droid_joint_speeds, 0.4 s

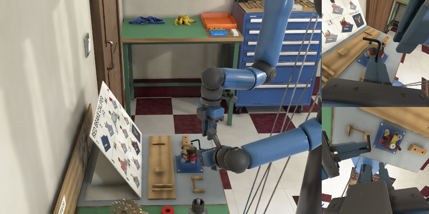R joints -42 2 106 0 -109 12, 354 26 161, 0 -1 -100, 49 -87 1, 20. L joints 9 -18 94 66 -71 84, 384 70 110, 36 -82 -45, -92 -40 0, 5. Torso joints 836. Base. Camera 556 1164 881, -2 -88 -47, -100 3 -1

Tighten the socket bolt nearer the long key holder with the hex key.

[-0.05, 0.01, 0.00, 0.00, -0.01, 0.05, 0.79, 0.05, 0.01, -0.40, 0.84, 0.06, -0.60, 1.00, 0.000, 0.000, 0.000, 0.000]
